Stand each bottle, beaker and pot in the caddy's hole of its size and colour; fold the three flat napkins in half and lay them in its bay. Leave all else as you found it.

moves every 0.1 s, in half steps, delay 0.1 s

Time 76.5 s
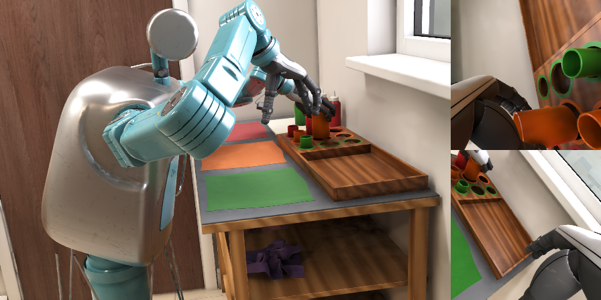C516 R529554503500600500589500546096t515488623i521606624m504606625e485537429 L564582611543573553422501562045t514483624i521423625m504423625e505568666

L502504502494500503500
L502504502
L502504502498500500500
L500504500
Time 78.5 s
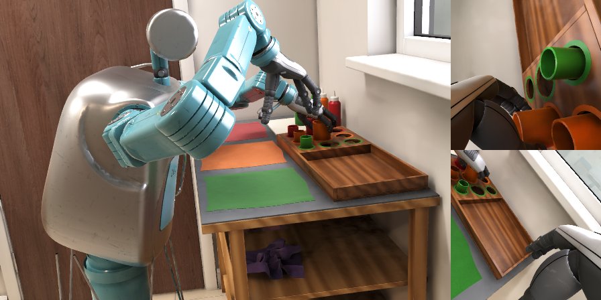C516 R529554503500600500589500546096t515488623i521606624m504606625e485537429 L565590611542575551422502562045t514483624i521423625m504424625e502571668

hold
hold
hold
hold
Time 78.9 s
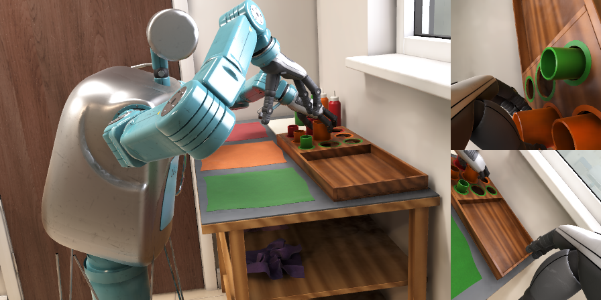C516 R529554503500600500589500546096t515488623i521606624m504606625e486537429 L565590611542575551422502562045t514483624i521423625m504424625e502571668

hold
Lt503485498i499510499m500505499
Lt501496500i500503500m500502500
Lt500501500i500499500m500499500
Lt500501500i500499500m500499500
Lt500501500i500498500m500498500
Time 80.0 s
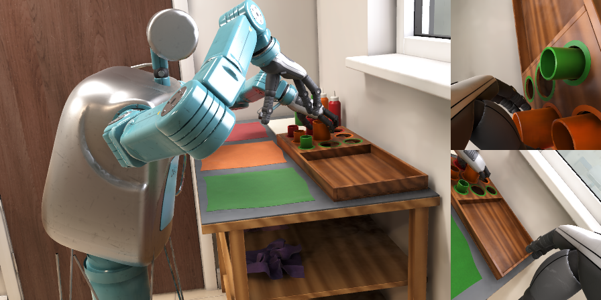C516 R529554503500600500589500546096t515488623i521606624m504606625e486537429 L565590611542575551422502562061t515491624i521415626m504415626e502571668

hold
hold
L498488500m501500500
L498474498
L496454496
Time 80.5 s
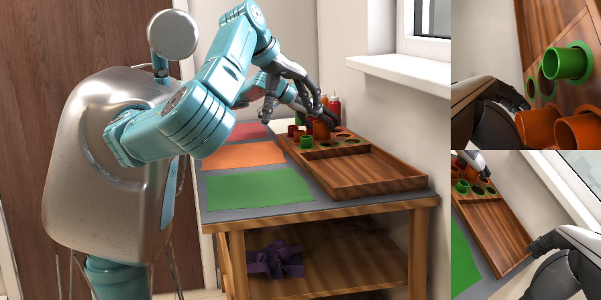C516 R529554504500600500589500546096t515488623i521606624m504606625e486537429 L565588611542575551422502562062t515492624i521415626m504414626e503570667

L496438500498500502500
L495440516494496505500
L495454537491494507500t500503500i500497500m500497500
L497470560485492511500t500505500i500495500m500495500
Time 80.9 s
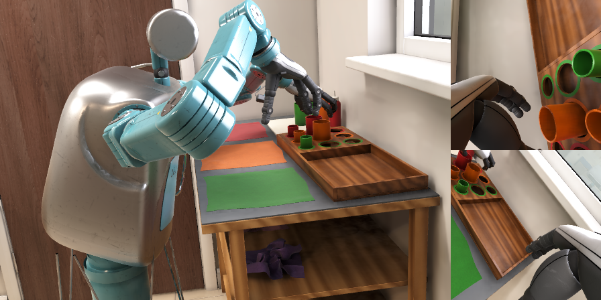C516 R529554503500600500589500546096t515488623i521606624m504606625e485537429 L563576614539578549420502560063t515492624i521414626m504414626e503565668

L499482574479490514500
L497488583477488514500
L497488585477488514500t500501500
L497490585479488516500
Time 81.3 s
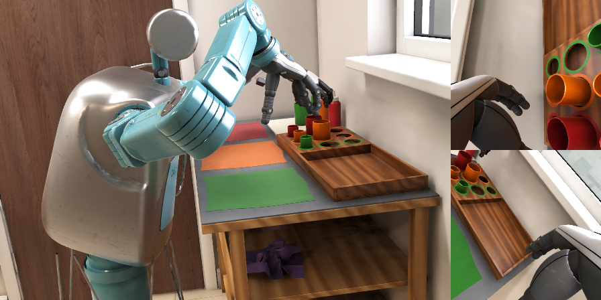C516 R529554503500600500589500546096t515488623i521606624m504606625e485537429 L562573633525590537415502553072t515497624i521410626m504410626e491562677

L497490583479488516500
L497492585479488516500
L497492585479488514500e458484520
L499496584481490512500
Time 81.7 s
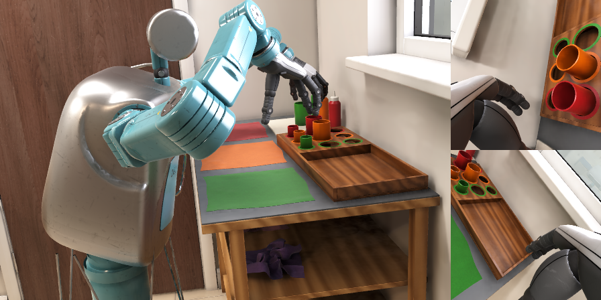C516 R529554503500600500589500546096t515488623i521606624m504606625e486537429 L561572648513596525411500546072t515497624i521410626m504409626e482560682

L501500584483492508500
L503506584485494507500
L503506584487494507500
L503506582486492505500
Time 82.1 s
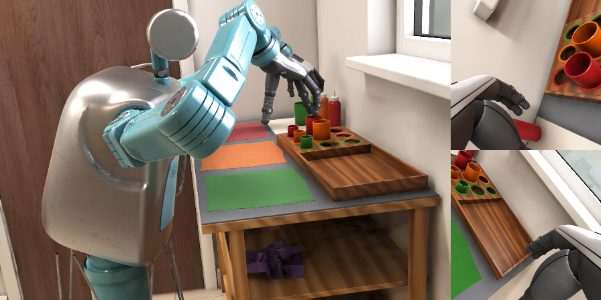C516 R529554504500600500589500546096t515488623i521606624m504606625e486537429 L562573665506599514409500542072t515497624i521410626m504409626e477559684

L501506582486492505500
L501508584487494507500
L503510580489494507500
L504520566490494505500
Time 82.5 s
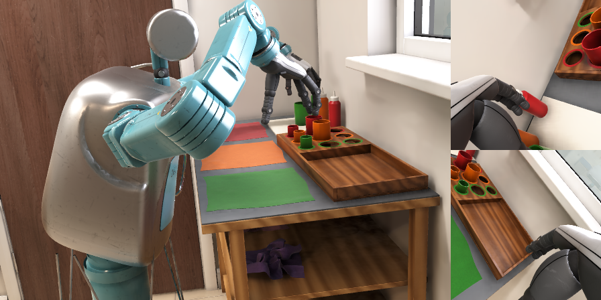C516 R529554504500600500589500546096t515488623i521606624m504606625e486537429 L562574683501600503407500537072t515497624i521410626m504409626e478559684

L502530548492496503500
L500530528
L499524512
hold
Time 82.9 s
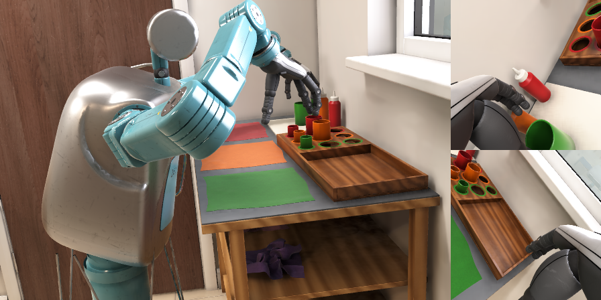C516 R529554503500600500589500546096t515488623i521606624m504606625e486537429 L562580689500600500407500536072t515497624i521410626m504409626e478560683

L500504500
hold
hold
L500502500500502500500
L500504500500506500500
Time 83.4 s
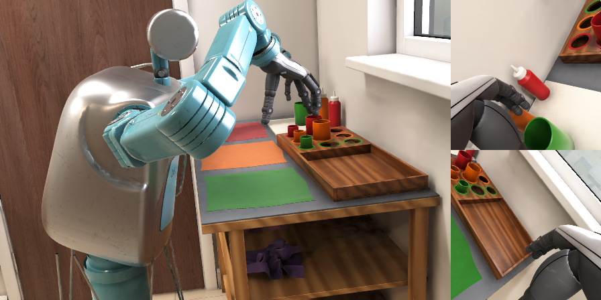C516 R529554503500600500589500546096t515488623i521606624m504606625e486537429 L562581689500600500407500536072t515497624i521410626m504409626e477560684

L500506500500514500500
L500508500500520502500
L500510500500524502500
L500512498500524500500
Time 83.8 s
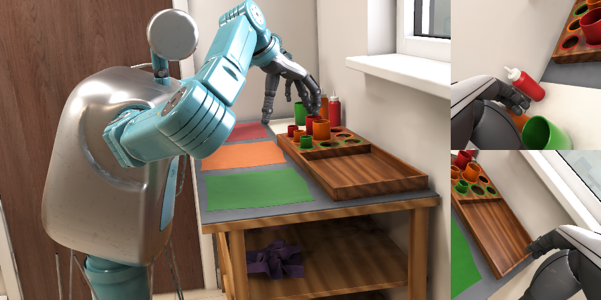C516 R529554503500600500589500546096t515488623i521606624m504606625e486537429 L562583689500600500413500550072t515497624i521410626m504409626e481561682

L500516500500520500500
L500520500500516500500
L500526500500510500500
L498528500500506500500
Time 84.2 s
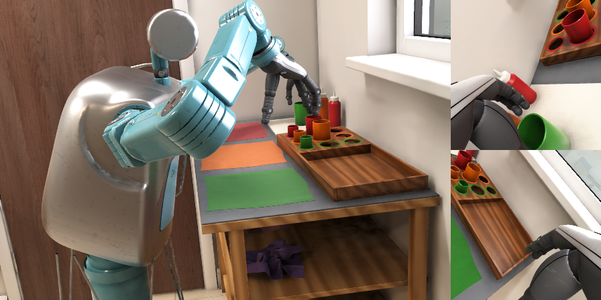C516 R529554503500600500589500546096t515488623i521606624m504606625e486537429 L562587689500600500419500558072t515497624i521410626m504409626e483562681

L498522500
L500514500
L500508500
hold
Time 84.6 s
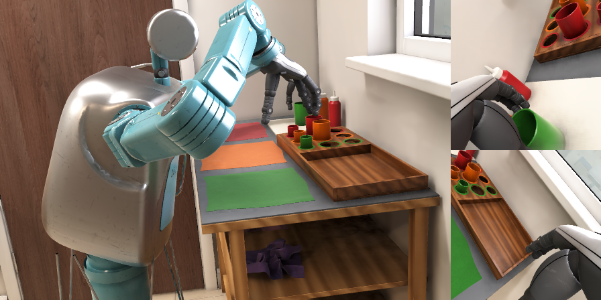C516 R529554503500600500589500546096t515488623i521606624m504606625e486537429 L562590689500600500419500559072t515497624i521410626m504409626e482563682

hold
Lt500497500i500501500m500503500
Lt500495500i500504500m500505500
Lt500495500
Lt500495500i500504500m500505500
Lt500495500i500504500m500505500
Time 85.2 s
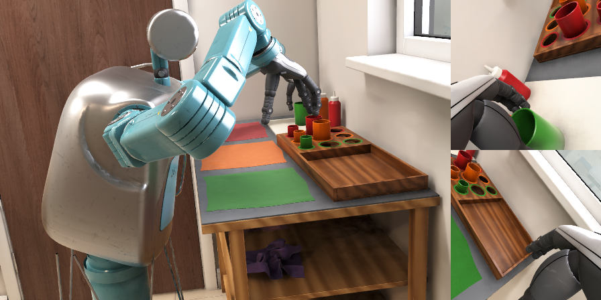C516 R529554503500600500589500546096t515488623i521606624m504606625e486537429 L562590689500600500419500559064t515493624i521414626m504414626e482563682

Li500504500m500505500
Lt500496500i500504500m500505500
Lt500496500i500505500m500506500
Lt500496500m500506500
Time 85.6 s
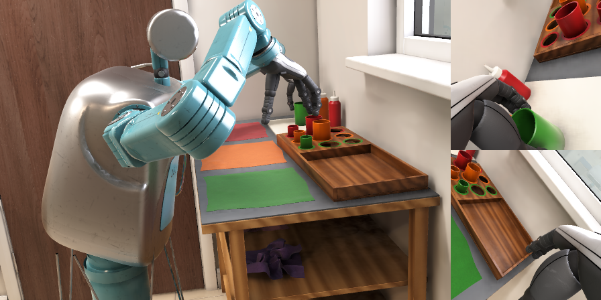C516 R529554503500600500589500546096t515488623i521606624m504606625e486537429 L562590689500600500419500559053t515488624i521418626m505420626e482563682

Lt500496500i500505500m500506500
Lt500501500i500505500m500501500
Li500506500
Li500506500
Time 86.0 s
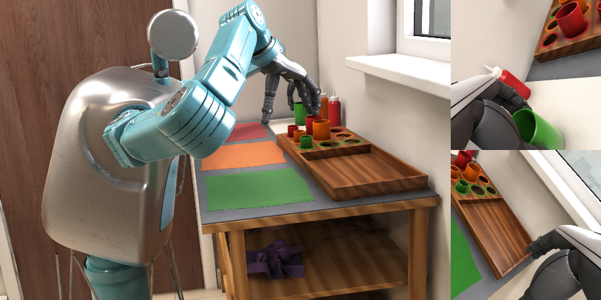C516 R529554503500600500589500546096t515488623i521606624m504606625e486537429 L562590689500600500419500559048t515487624i521424626m505423626e482563682

Li500506500
Lt500492499i500504499m500503499
Lt501484498i500507498m500506498
Lt501478497i499510497m500507498
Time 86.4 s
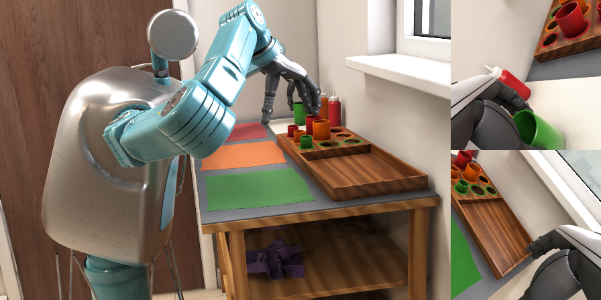C516 R529554503500600500589500546096t515488623i521606624m504606625e486537429 L562590689500600500419500559046t515487624i521428626m505425625e482563682

Lt501480497i499511497
Lt501480497i499513497m500508498
hold
hold
L498490500
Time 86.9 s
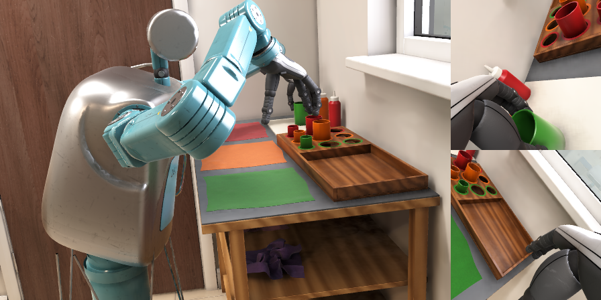C516 R529554503500600500589500546096t515488623i521606624m504606625e486537429 L562590689500600500419500559044t515486624i521428625m504426625e482563682

L498476500
L494454499e506480499
L492436497
L489430491
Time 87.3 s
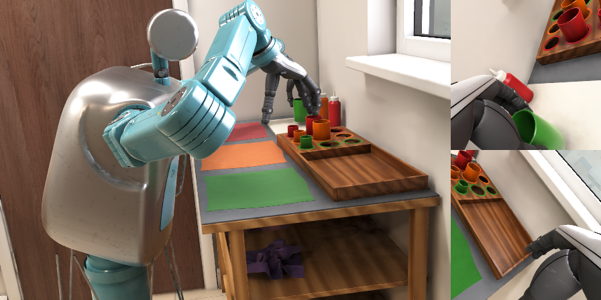C516 R529554504500600500589500546096t515488623i521606624m504606625e485537429 L561583689500600500419500559044t515486624i521428625m504426625e483560681

L492436481500498500500
L497452462500494500500
L499468442500492500500
L500480430500492500500
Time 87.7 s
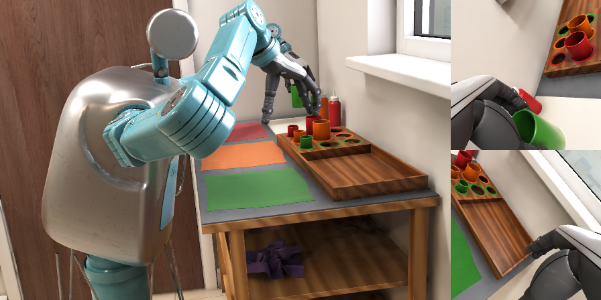C516 R529554503500600500589500546096t515488623i521606624m504606625e485537429 L560571681500600500417500556044t515486624i521428625m504426625e483558682

L499484426500490500500
L501484424498490500500
L501484424498490500500
L501484424498490500500
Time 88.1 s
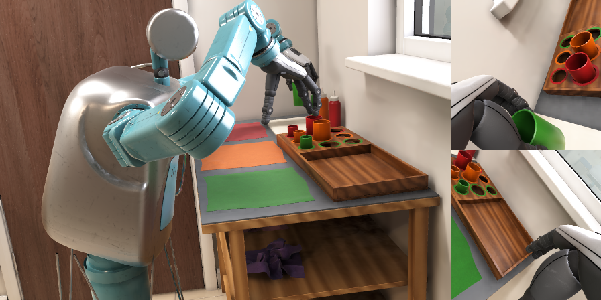C516 R529554503500600500589500546096t515488623i521606624m504606625e485537429 L560568667500600500414500551044t515486624i521428625m504426625e482558682

L499484422500490500500
L501484424500490500500e517496492
L503486423498490500500e521494490
L505488423498492500500
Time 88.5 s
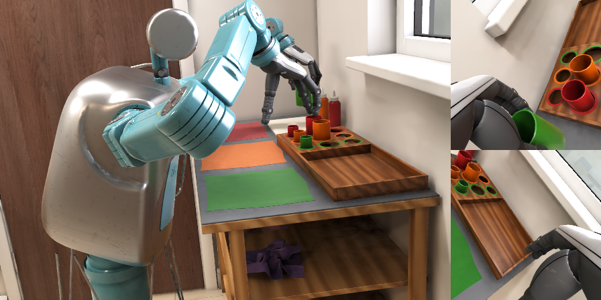C516 R529554503500600500589500546096t515488623i521606624m504606625e485537429 L560564649500600500410500543044t515486624i521428625m504426625e485558680

L507492423500492500500
L509498423500494500500
L511498423498494500500
L511500423498494500500
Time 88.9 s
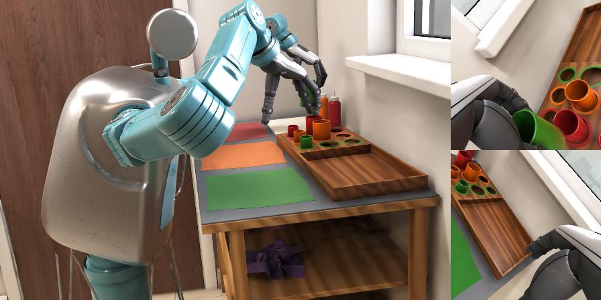C516 R529554503500600500589500546096t515488623i521606624m504606625e485536429 L562563635500600500408500539044t515486624i521428625m504426625e494558676

L511500423500494500500
L513500423500494500500
L513500423500494500500
L511500423500494500500e543490462
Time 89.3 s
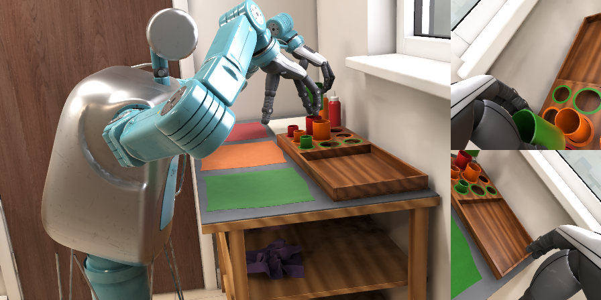C516 R529554503500600500589500546096t515488623i521606624m504606625e485536429 L564563618499600500406499534044t515486624i521428625m504426625e504558668

L511500423500494498500
L511504425500494498500
L510510429500494500500
L509528445500496500500
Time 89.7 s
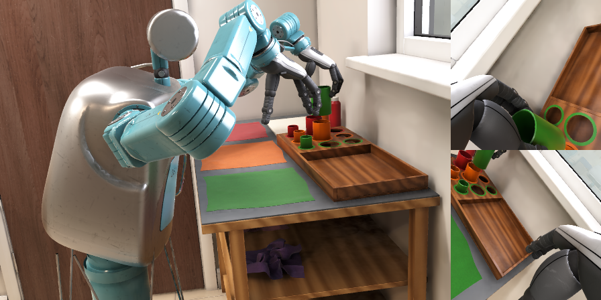C516 R529554503500600500589500546096t515488623i521606624m504606625e486537430 L567564600500600500404500529044t515486624i521428625m504426625e512556659

L508548459
L504564476
L501566488
L500552498
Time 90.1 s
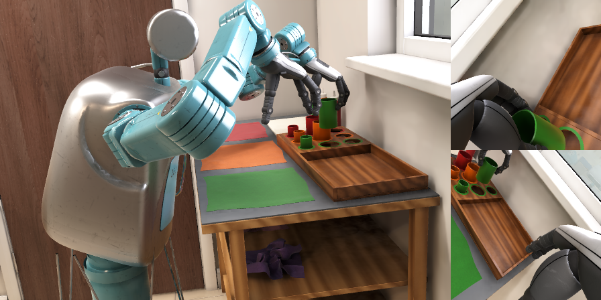C516 R529554503500600500589500546096t515488623i521606624m504606625e486537430 L568574594500600500404500529044t515486624i521428625m504426625e513562657

L500534500
L500516500
hold
hold
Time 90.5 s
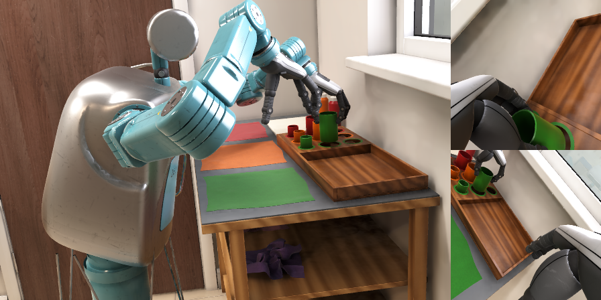C516 R529554503500600500589500546096t515488623i521606624m504606625e486537429 L568581594500600500404500529044t515486624i521428625m504426625e513565658

hold
L500502500
L500504500
L502506498
L502508498
L502508498
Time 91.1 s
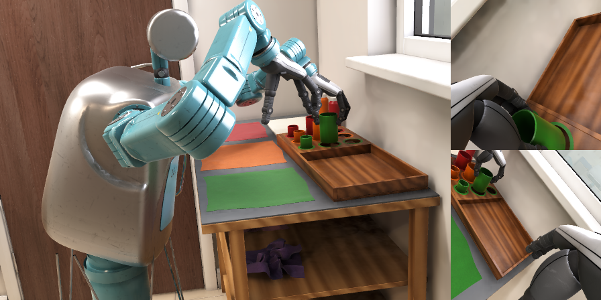C516 R529554503500600500589500546096t515488623i521606624m504606625e486537429 L568582594500600500404500529044t515486624i521428625m504426625e513565658

L500506500
L500504500
L500506500
L500508500
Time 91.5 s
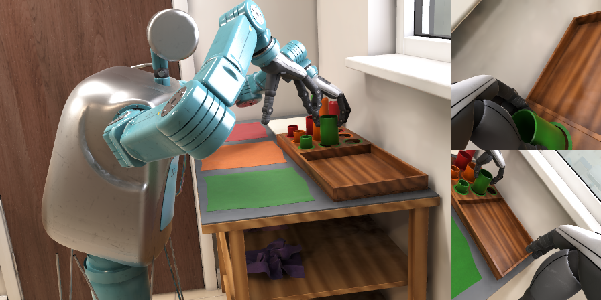C516 R529554503500600500589500546096t515488623i521606624m504606625e486537429 L568583593500600500404500529044t515486624i521428625m504426625e512566658

L500510500
L500510500
L500512500
L500512500
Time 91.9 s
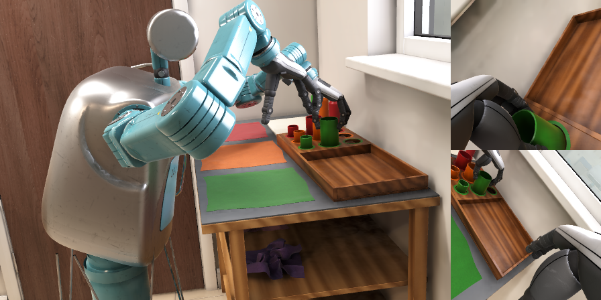C516 R529554503500600500589500546096t515488623i521606624m504606625e486537429 L568585593500600500404500529044t515486624i521428625m504426625e512567658

L500512500
L500510500
L500512500e496498504
L500512500
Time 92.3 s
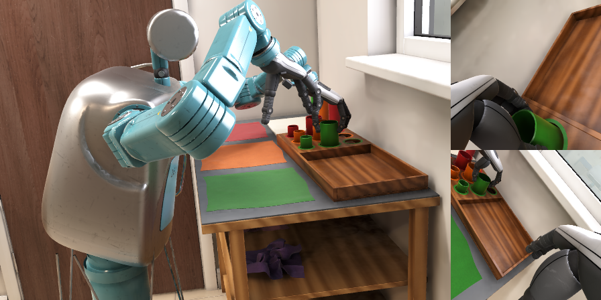C516 R529554503500600500589500546096t515488623i521606624m504606625e486537429 L568587593500600500404500529044t515486624i521428625m504426625e511568659

L500510500
L500512500
L500512500
L500510500
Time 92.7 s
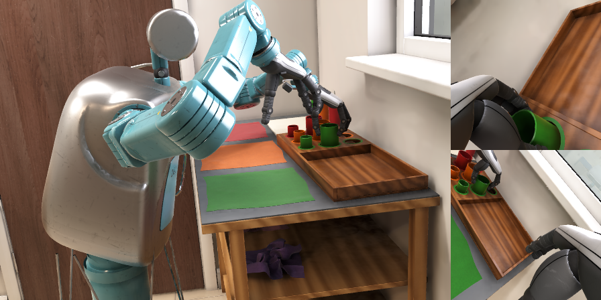C516 R529554503500600500589500546096t515488623i521606624m504606625e486537429 L568590593500600500404500529044t515486624i521428625m504426625e511569659

L500508500
L500500500
hold
hold
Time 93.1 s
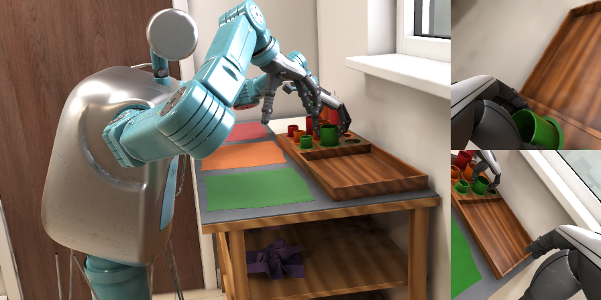C516 R529554503500600500589500546096t515488623i521606624m504606625e486537429 L568590593500600500404500529044t515486624i521428625m504426625e511569659

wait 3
Lt500489499i500507499m500504500
Lt500499500i500501500m500501500
Lt500501500i500499500m500499500
Lt500501500i500499500m500499500
Lt500501500i500498500m500498500
Lt500502500i500497500m500497500
Lt500507500i500489500m500491500
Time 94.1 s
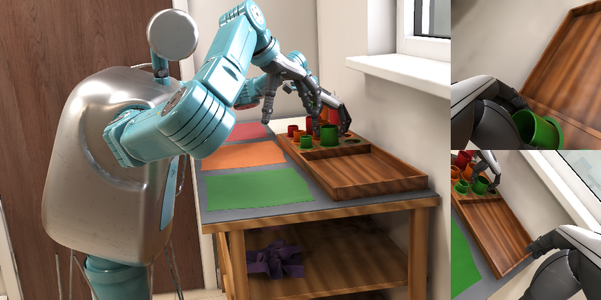C516 R529554503500600500589500546096t515488623i521606624m504606625e486537429 L568590593500600500404500529049t515488624i521425625m504423625e511569659

Lt500507500i500489500m500491500
Lt500503500
hold
hold
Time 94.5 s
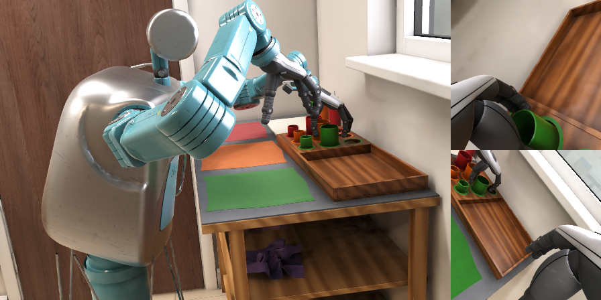C516 R529554503500600500589500546096t515488623i521606624m504606625e486537429 L568590593500600500404500529064t515494624i521414625m504414625e511569659

hold
L500490500
L500476500
L500454500
L500438502
